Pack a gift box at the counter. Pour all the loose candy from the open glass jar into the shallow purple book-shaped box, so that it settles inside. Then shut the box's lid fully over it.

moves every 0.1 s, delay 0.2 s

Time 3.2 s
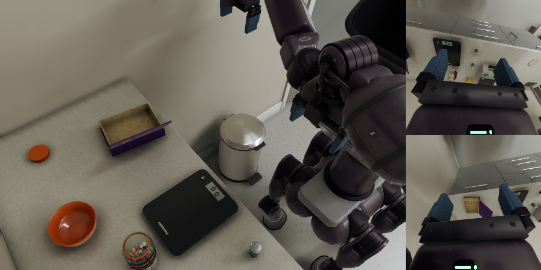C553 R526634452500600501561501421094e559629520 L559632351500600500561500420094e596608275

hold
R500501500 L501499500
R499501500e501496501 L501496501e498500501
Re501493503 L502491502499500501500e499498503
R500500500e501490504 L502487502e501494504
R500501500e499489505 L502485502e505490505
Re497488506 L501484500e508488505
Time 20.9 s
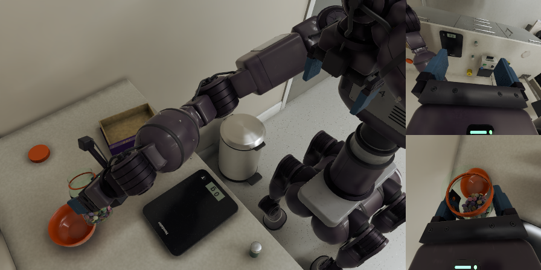C553 R432666334427568510539530587071e510658401 L559603351500600500561500420094e608588286

R486482547488514496500
R491481548488515497500
R496482550488515497500
R501482551488515498500
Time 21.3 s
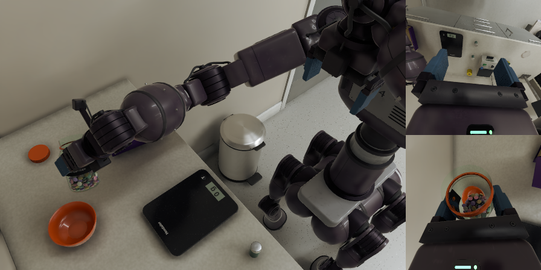C553 R425658353434574511557540571071e505656411 L559603351500600500561500420094e608588286

R505485553489516498500
R510493553490516499500
R513502551490515500500
R514513544492513500500
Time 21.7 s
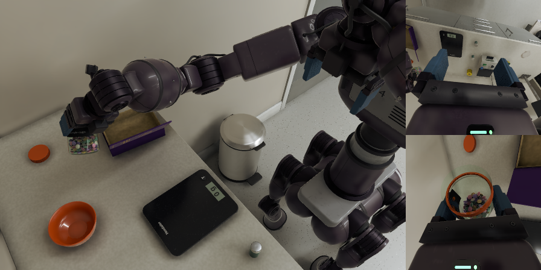C553 R426652374438578512572549550071e502660425 L559603351500600500561500420094e608588286

R513518536493512500500e508528526
R511520527495509500500e509525519
R509517520497507500500
R505510511
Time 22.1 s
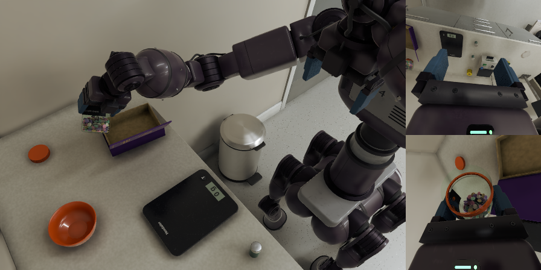C553 R431657391440579513579554530071e504670439 L559603351500600500561500420094e608588286

R502504504499501500500
hold
hold
hold
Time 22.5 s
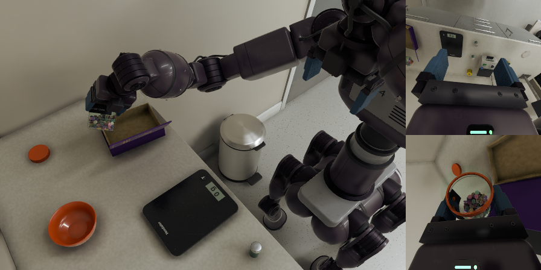C553 R433661395441580514580555526071e506675443 L559603351500600500561500420094e608588286

hold
hold
R500500499496502501500
R499501499492503501500
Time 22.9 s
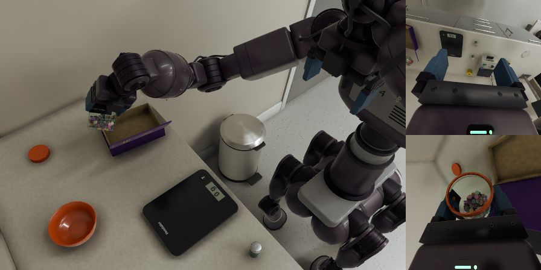C553 R433661395441580514580555526071e506675443 L559603351500600500561500420094e608588286

R497505499488504502500
R496509498486505503500
R496516498483506504500
R495520498482506505500
